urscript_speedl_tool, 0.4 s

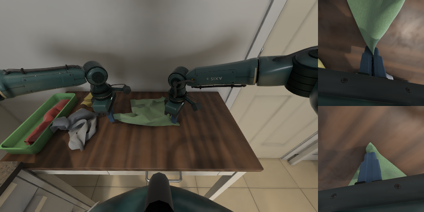R 68 417 370, 0 100 0, -50 0 -86, 0. L -199 393 361, 0 100 1, 2 1 -100, 2. Base. Head 0 42. Camera 1281, 0 67 74, 100 0 0

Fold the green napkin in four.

speedl(in_tool([0.000, 0.000, 0.000, 0.00, 0.00, 0.00]), a=5) # right
rq_move(246) # right
speedl(in_tool([-0.011, 0.001, 0.000, 0.00, -0.01, 0.02]), a=5) # left
rq_move(248) # left
set_base([0.000, 0.000, 0.000])
set_head([0.00, 0.00])
